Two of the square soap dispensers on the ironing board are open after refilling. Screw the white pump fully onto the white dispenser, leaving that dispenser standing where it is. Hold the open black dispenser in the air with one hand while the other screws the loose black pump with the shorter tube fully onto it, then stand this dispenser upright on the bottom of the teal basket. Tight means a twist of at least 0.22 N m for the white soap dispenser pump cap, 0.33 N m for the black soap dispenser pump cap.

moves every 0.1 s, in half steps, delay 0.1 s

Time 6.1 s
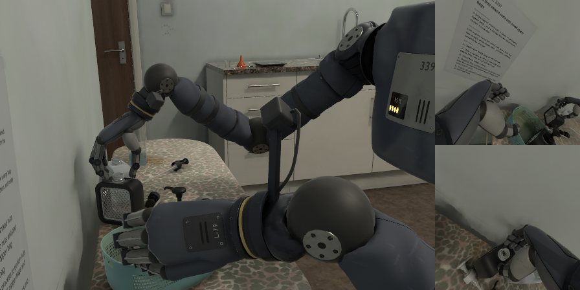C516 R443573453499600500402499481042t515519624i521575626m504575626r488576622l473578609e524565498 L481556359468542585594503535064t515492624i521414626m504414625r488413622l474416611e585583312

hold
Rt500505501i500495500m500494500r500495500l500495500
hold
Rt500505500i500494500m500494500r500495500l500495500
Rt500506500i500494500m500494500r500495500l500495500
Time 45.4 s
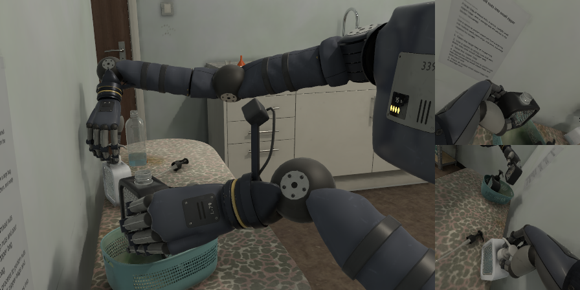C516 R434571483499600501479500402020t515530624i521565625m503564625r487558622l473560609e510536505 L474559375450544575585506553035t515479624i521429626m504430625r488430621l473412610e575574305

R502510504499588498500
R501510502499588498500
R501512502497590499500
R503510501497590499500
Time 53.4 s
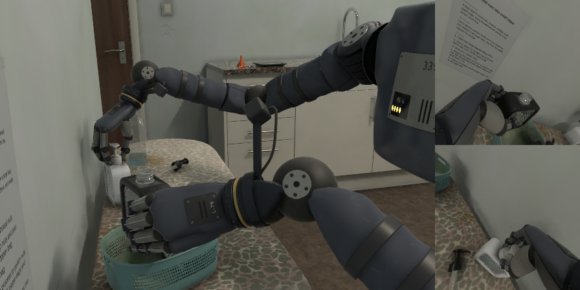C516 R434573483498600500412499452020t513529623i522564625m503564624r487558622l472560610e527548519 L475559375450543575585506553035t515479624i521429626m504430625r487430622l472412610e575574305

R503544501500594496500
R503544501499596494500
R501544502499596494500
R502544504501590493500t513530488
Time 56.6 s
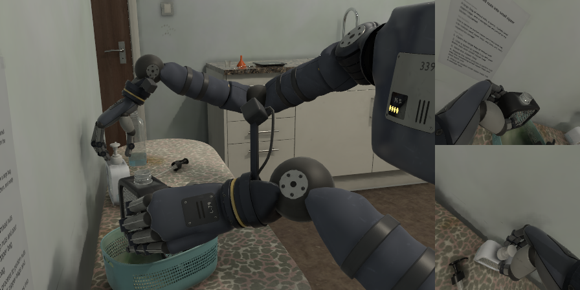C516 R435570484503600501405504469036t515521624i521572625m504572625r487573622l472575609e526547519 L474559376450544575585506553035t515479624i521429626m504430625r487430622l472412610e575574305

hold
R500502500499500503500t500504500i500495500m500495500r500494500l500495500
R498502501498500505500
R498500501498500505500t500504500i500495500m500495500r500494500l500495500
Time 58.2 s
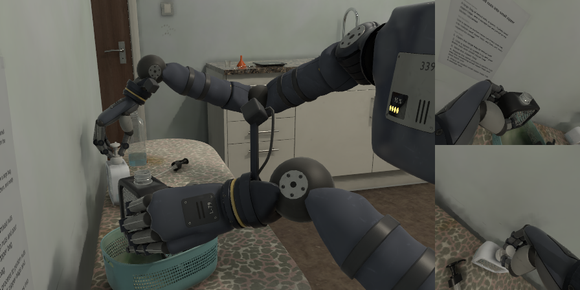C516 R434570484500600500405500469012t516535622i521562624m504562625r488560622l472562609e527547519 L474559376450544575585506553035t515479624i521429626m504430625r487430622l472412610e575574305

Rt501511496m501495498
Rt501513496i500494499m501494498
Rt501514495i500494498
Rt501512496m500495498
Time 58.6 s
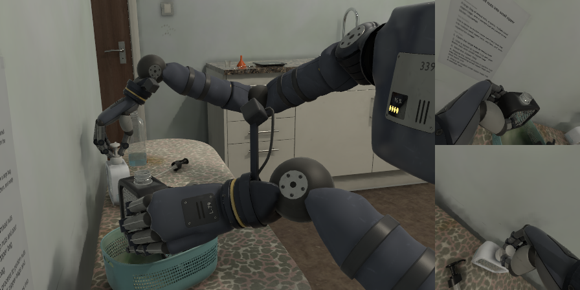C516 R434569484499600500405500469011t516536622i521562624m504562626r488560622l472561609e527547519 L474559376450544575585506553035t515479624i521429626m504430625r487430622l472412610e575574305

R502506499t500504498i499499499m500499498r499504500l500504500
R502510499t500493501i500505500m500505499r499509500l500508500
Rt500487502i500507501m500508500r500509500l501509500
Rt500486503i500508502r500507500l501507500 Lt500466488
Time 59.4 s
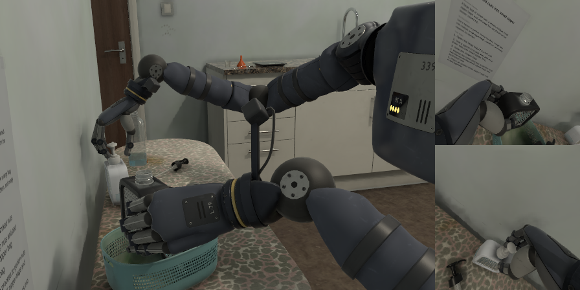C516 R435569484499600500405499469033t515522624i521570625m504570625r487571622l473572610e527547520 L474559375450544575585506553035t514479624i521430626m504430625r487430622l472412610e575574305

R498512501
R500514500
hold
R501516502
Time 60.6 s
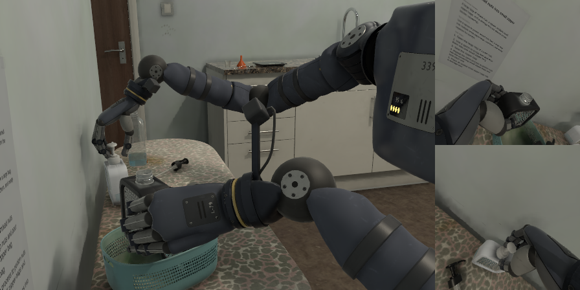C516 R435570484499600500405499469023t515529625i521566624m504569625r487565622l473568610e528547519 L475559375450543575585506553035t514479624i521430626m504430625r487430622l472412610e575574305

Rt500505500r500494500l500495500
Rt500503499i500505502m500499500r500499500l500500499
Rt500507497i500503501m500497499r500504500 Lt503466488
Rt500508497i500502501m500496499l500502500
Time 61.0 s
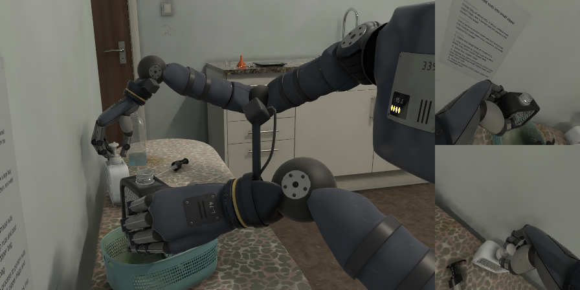C516 R434570484499600499405499469021t515532624i521565623m504569625r487562622l473566609e527547519 L475559375450543575585506553035t514479624i521430626m504430625r487430622l472412610e575574305

Ri500502502
Rm500499500
hold
R501522502t500505499
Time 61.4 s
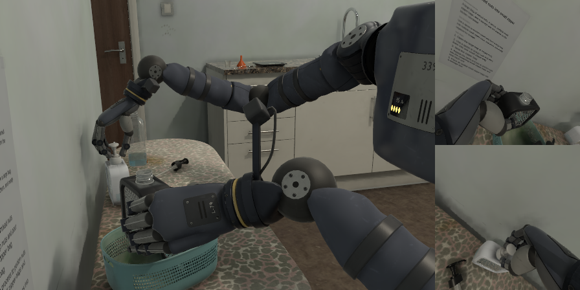C516 R434570484499600499405499469018t515533624i521565623m504567625r487565622l473567609e527547519 L475559375450543575585506553035t515479624i521429626m504430625r487430622l472412610e575574305

R501514502t500499500i500505502m500503501r500504500l500504500
R498508501t500490501i500508502m500506501r500508500l500508500
R498504501t500486501i500509502m500507501r500509499l500510500
R500500500i500510501m500505500
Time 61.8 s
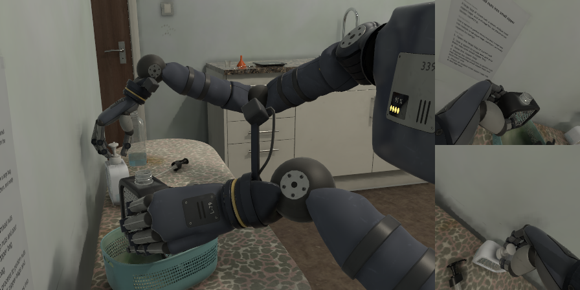C516 R434569484501600500405501469031t515524625i521569625m504572626r487572622l473574609e527547519 L474559375450544575585506553035t515479624i521429626m504430625r487430622l472412610e575575305

R501502502t500494500i500509501r500503500
hold
hold
hold
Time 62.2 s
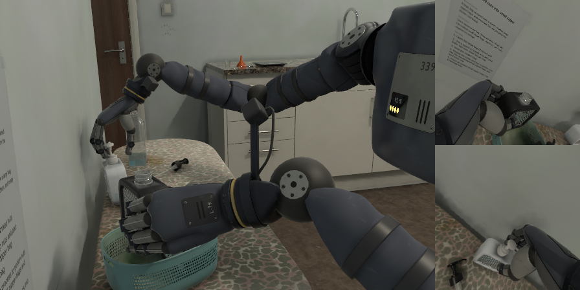C516 R435569484501600500405501469042t515519625i521576625m504575625r487575622l473577609e527547519 L474559376450544575585506553035t515479624i521429626m504430625r487430622l472412610e575574305

R498508501
R500510500
R501514502
R501514502
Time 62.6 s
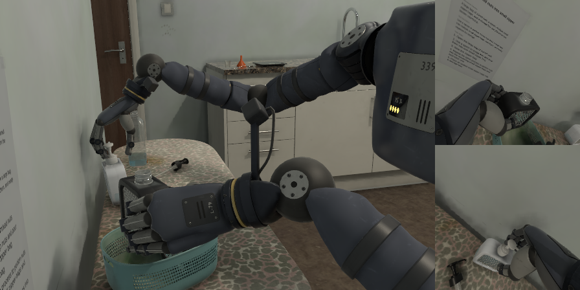C516 R434569484500600500405500469042t515519625i521576625m504575625r487575622l473577609e527547519 L474559375450544575585506553035t515479624i521429626m504430625r487430622l472412610e575574305

Ri500501501
hold
hold
R505512504i500501500
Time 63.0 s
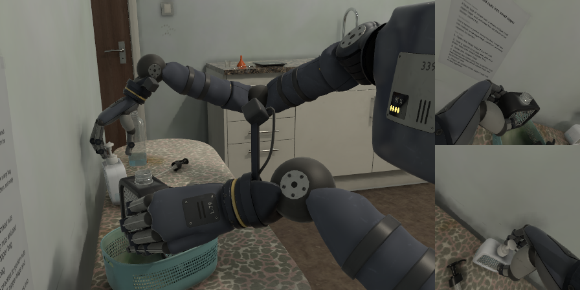C516 R434569484500600500405500469041t515518625i521575626m504575625r487575622l473577609e527547519 L474559375450544575585506553035t515479624i521429626m504430625r487430622l472412610e575574305

R510508506
R512506505
R512502505
R506496503
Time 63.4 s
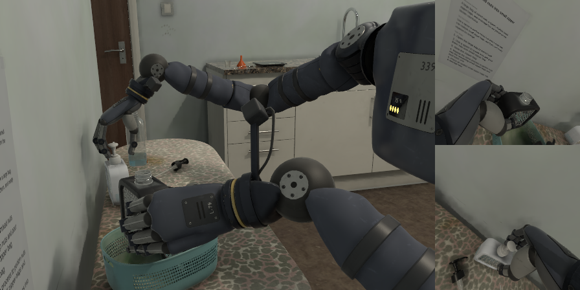C516 R437569485501600500405501469041t515518625i521575625m504575625r487575622l473577609e529547521 L474559376450544575585506553035t515479624i521429626m504430625r487430622l472412610e575575305

R501492502
R495492498
R493492495i500499500
R491496496
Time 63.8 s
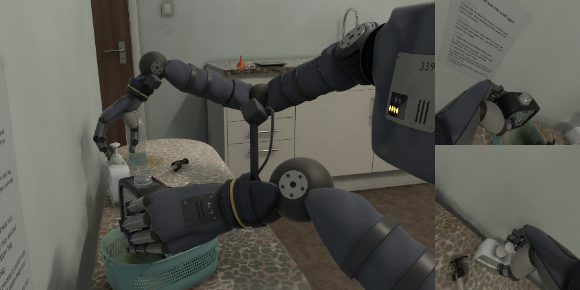C516 R436568485502600500405502469042t515518625i521576626m504575625r487575622l473577609e528546520 L474559376450544575585506553035t515479624i521429626m504430625r487430622l472412610e575574305

R489498497
R492500497
hold
R499500498
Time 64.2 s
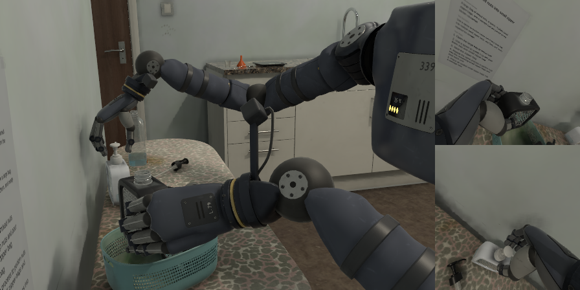C516 R434568485502600500405502469042t515518625i521575626m504575625r487575622l473577609e526546519 L474559376450544575585506553035t515479624i521429626m504430625r487430622l472412610e575574305

hold
R500500500
hold
R501502502
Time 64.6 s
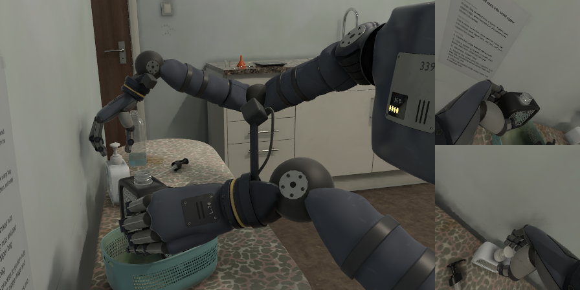C516 R434568484502600500405502469042t515518625i521575626m504575625r487575622l473577609e526546519 L474560376450544575585506553035t515479624i521429626m504430625r487430622l472412610e575574305

R503512501501500502500
R502522499
R502518499499500503500
R502510499
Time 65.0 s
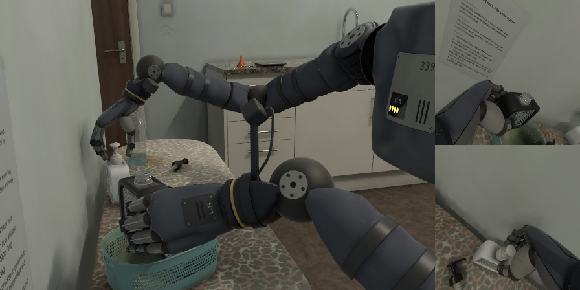C516 R434571484500600500405501469042t515518625i521575626m504575625r487575622l473577609e527548519 L474560376450544575585505553035t515479624i521429626m504430625r487430622l472412610e575574305

hold
hold
hold
Rt500506500i500495500m500495500r500495500l500496500
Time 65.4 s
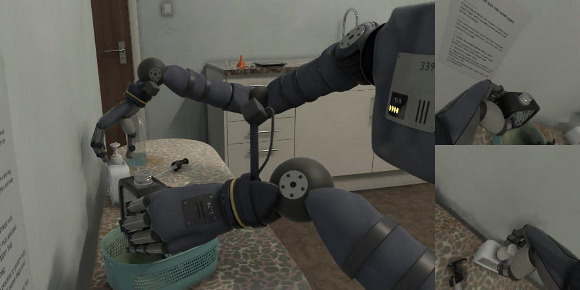C516 R435571484500600500405500469042t515518625i521575626m504575625r487575622l473577609e528548519 L474560376450544575585506553035t515479624i521429626m504430625r487430622l472412610e575574305

hold
Rt500506500i500494500m500495500r500494500l500496500
Rt500505500i500494500m500495500r500494500l500495500
Rt500505500i500494500m500495500r500494500
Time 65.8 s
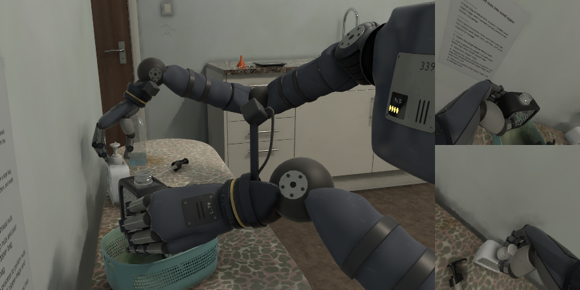C516 R435571484500600500405500469028t515526625i521569626m504568625r487568622l473572609e528548519 L474560376450544575585506553035t515479624i521429626m504430625r487430622l472412610e575574305

Rt500505500i500494500m500495500r500494500l500495500
Rt500500499i500499500m500495500r500494500l500495500
Rt500500499m500495500r500494500l500495500
Rt500509498i500493498m500499499l500493500
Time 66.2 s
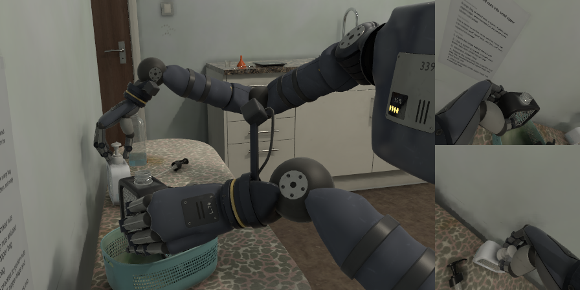C516 R435571484500600500405500469024t515525624i521567626m504563626r487560622l473566609e528548519 L474560376450544575585506553035t515479624i521429626m504430625r487430622l472412610e575574305

Rt502523494i499487496m500497498
Rt503529490i499484495m500495497
Rt503526491m500493497
Ri499483495
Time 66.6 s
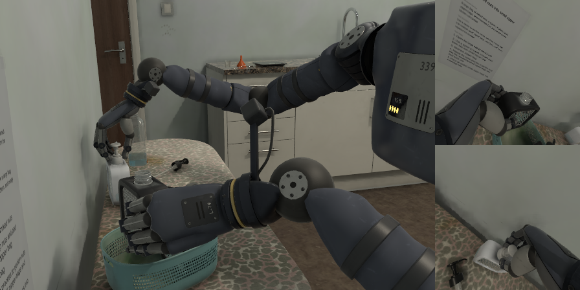C516 R435571484500600500405500469020t515530624i521566626m503564625r487558622l473560609e528548519 L474560376450544575585506553035t515479624i521429626m504430625r487430622l472412610e575574305

Rt502525491i499482494m501492497
Rt503526490i499481494
Rt503527490
hold
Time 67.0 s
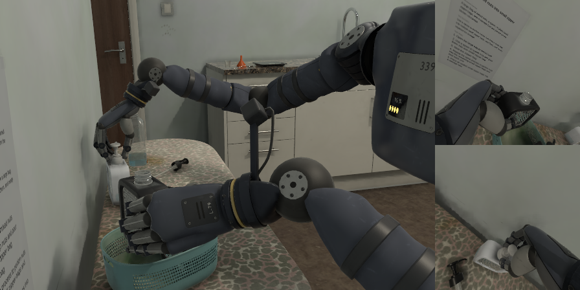C516 R435571484500600500405500469020t515530624i521566626m504564625r487558622l473560609e528548519 L474560376450544575585506553035t515479624i521429626m504430625r487430622l472412610e575574305

Rt503528489i499480493m501491496
hold
Rt503529488
Ri499479493
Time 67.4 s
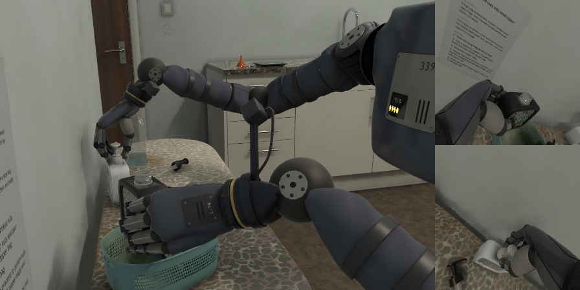C516 R435571484500600500405500469020t515530624i521566626m504564625r487558622l473560609e528548519 L474560376450544575585506553035t515479624i521429626m504430625r487430622l472412610e575574305

Rt503530488m500490496
Lt504466489r501506498
R500508500t503531487i499478492
R500522500t504532487i499477492
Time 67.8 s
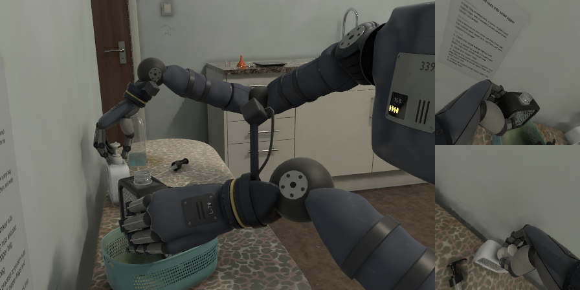C516 R434571484500600500405500469020t515530624i522566626m503564625r487558622l473560609e528548519 L474559376450544575585506553035t516479624i521429626m504430625r488431621l472412610e575574305

R501536502t504532486m501489496
R501546502m501490496
R500548500503516496500t504533485i498478492
R500546500502546495500 Lt501466488r500504499
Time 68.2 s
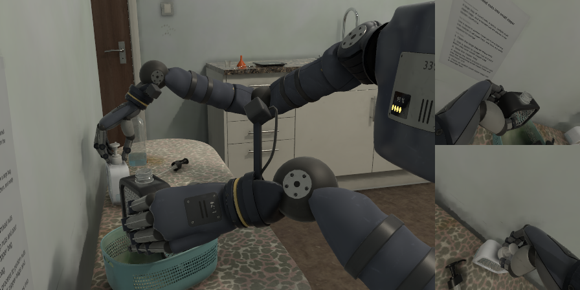C516 R434573484497600500404497474019t515531624i523566626m503563624r487558622l473560609e529549519 L475559375450543575585506553035t516479624i521429626m504430625r488431621l472412610e575574305

R500542500501566493500
R500542500499574494500
R499542503499570494500
R499542503501560493500
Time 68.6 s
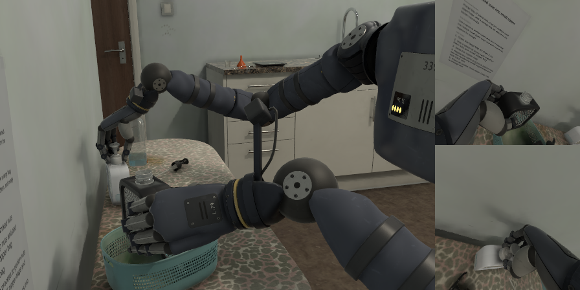C516 R434573484497600499403498523017t505532622i524564625m504565625r487558622l473560609e526553515 L475559375450543575585506553035t516479624i521429626m504430625r488431621l472412610e575575305

R500540504501542493500t513531488m501489497
hold
R503540505
hold
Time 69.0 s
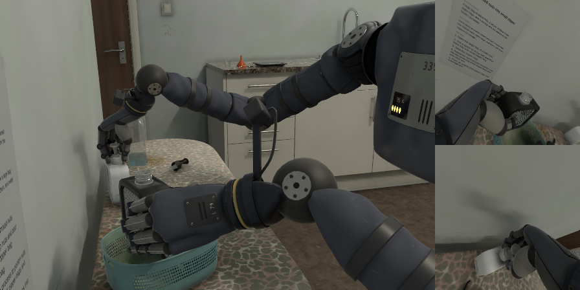C516 R434573483497600500408498540016t502533621i524562625m504566625r487558622l473560609e524554511 L475559375450543575585506553035t516479624i521429626m504430625r488431621l472412610e575575305

hold
R503540505501486493500 L495502503
R503538505503458494500
R505538506503440494500
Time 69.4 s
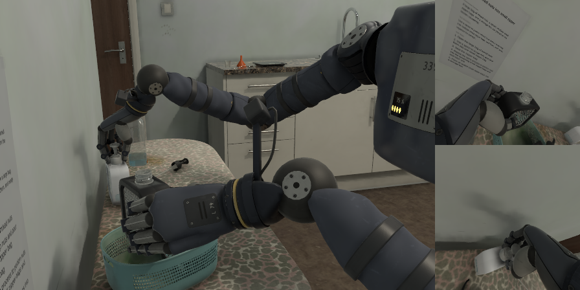C516 R434573483497600501404497526016t503533622i524563625m504565625r487558622l473560609e526553514 L475559375450543575585506553035t516479624i521429626m504430625r488431621l472412610e575574305

R505538506501432493500
R502538504501446493500
R503540501500472496500
Lt500466489
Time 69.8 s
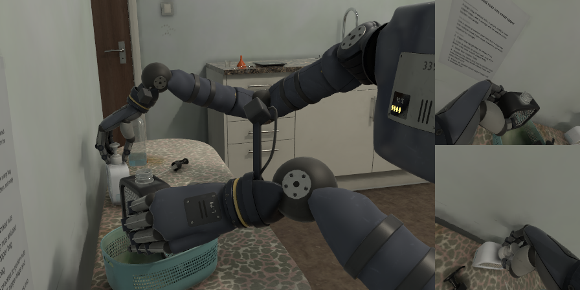C516 R435573484496600502400497491018t512532623i523567626m504564625r487558622l473560609e529550519 L475559375450543575585506553035t516479624i521429626m504430625r488431621l472412610e575574305

R502540499501498493500 L495502503
hold
hold
R502532499t503517495i498489497m500495498
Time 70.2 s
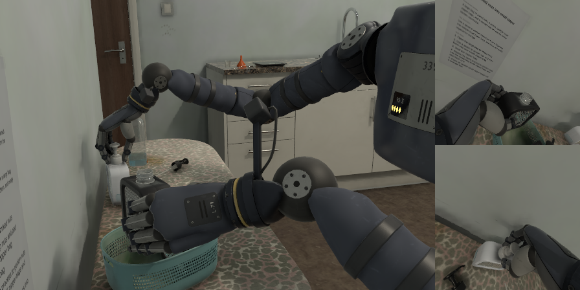C516 R435573484497600502401497490018t512532623i523567626m504564625r487558622l473560609e529550519 L475559375450543575585506553035t515479624i521430626m504430625r488430621l472412610e575575305

R502524499t501500500i500499500m500499500
R502518499t500498500i500501500m500501500r500502500l500502500
R502514499t500498500i500503500m500503500r500503500l500503500
R502510499t500497500i500504500m500504500r500505500l500505500
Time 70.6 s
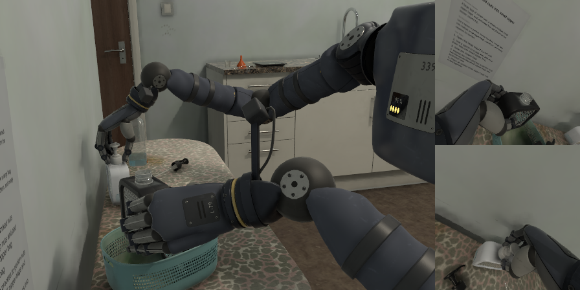C516 R435573484498600502401498490023t511529623i523568625m503566625r487560622l473562609e529550519 L474559376450544575585506553035t515479624i521430626m504430625r488430621l472412610e575575305

R502508499t501492500i500508500m501508500r500512500l500512500
R502504499t502490501i499511500m501510500l500513500 L499500498
R502498499t503493501i498510500m501509500r500510500l500510500
R500472500i498505500m500507500r500506500
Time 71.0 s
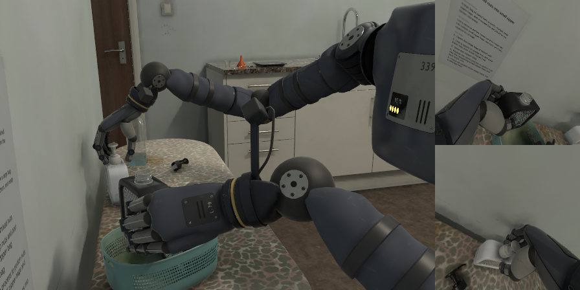C516 R435573484499600502401500490042t513520624i522579625m504575625r487572622l472576609e528550519 L474559375450544575585506553035t515479624i521430626m504430625r488430621l472412610e575574305

R504442498i499497500m500502500
R519426493505506502500i500495500m500498500
R538430487515512503500m500497500
R566460479525522505500i500498500
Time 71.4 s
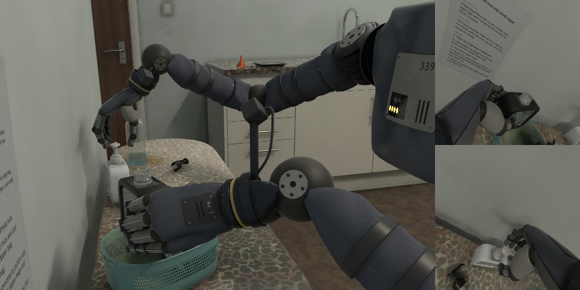C516 R439559483498600507400498494042t514519624i521576625m504576625r487576622l472577610e526545519 L474559375450544575585506553035t515479624i521430626m504430625r488430621l472412610e575574305

R587496473535532507500
R580540468539536509500
R557568466538536507500
R538574469532530506500 L498502501
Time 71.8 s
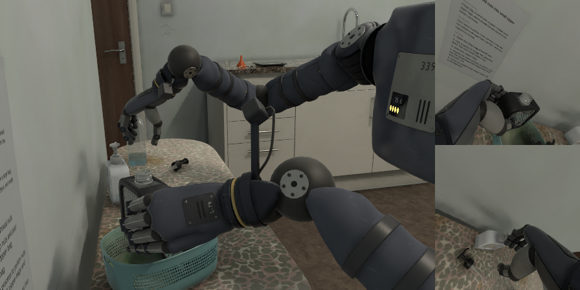C516 R455565478497594534402490518041t514519624i521575625m504575625r487576622l472577610e527549517 L474559375450544575585506553035t515479624i521430626m504430625r488430621l472412610e575574305

R527566475528524506500
R519550481520518503500 Lt502465488
R514534488513512502500
R508518494507506501500
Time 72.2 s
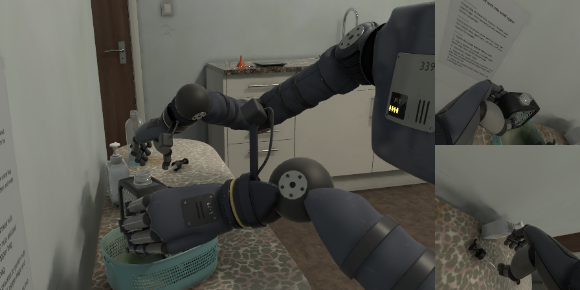C516 R459575475499588548406482530041t514519624i521575625m504575625r487576622l472577610e525556511 L474559376450544575585506553035t515479624i521430626m504430625r488430621l472412610e575575305

R504508498
R502504499
hold
hold
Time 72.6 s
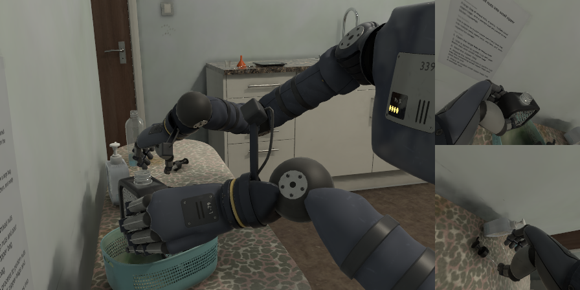C516 R460577474499587549406482530041t514519624i521575625m504575625r487576622l472577610e525556510 L474559376450544575585506553035t515479624i521430626m504430625r488430621l472412610e575575305

hold
R495522503501500502500
R488546508
R486560512504500503500e513510504
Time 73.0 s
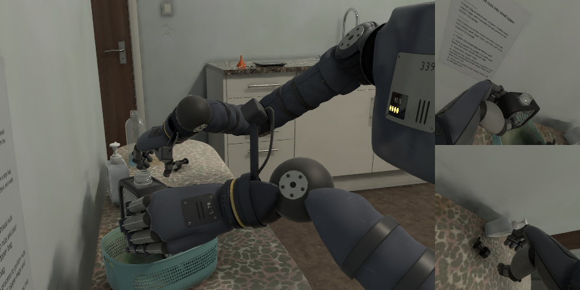C516 R459581475499587550406482530041t514519624i521575625m504575625r487576622l472577610e526558510 L474560376450544575585506553035t515479624i521430626m504430625r488430621l472412610e575575305

R486560512e513510502
R490552507502500504500e512512501
R496542502
R500528500
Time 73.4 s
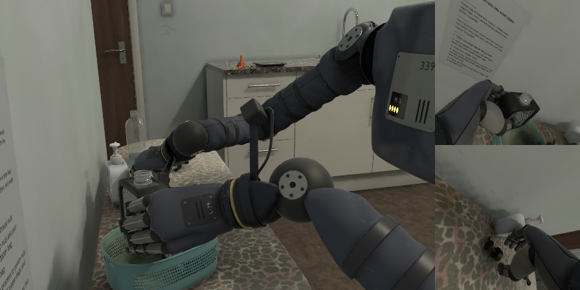C516 R456593477497586551407479530041t514519624i521575625m504575625r487576622l472577610e529560510 L474560376450544575585505553035t515479624i521430626m504430625r488430621l472412610e575574305

R500518500
R500510500
R500504500
hold
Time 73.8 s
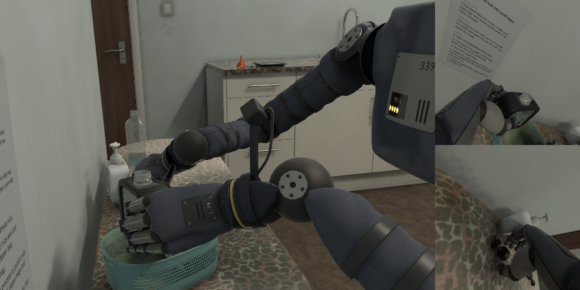C516 R456596477497586551407479530041t514519624i521575625m504575625r487576622l472577610e529561510 L474560376450544575585506553035t515479624i521430626m504430625r488430621l472412610e575574305

hold
Rt501507500i500493500
Rt502514500i501493501
Rt502512500i501486497
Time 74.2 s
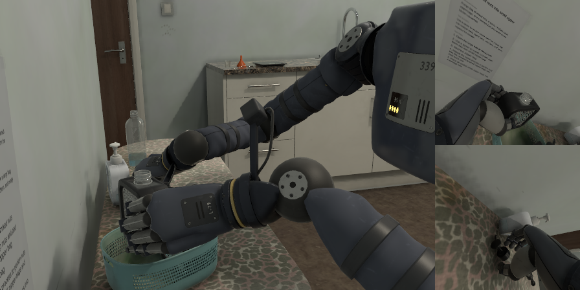C516 R456596477497586551407479530029t516528625i522569626m504575625r487576622l472577610e529561510 L474560376450544575585506553035t515479624i521430626m504430625r488430621l472412610e575574305

Ri500486496
Rt501508499i499486496
Rt502514497i499486495
Rt503521495i499486495
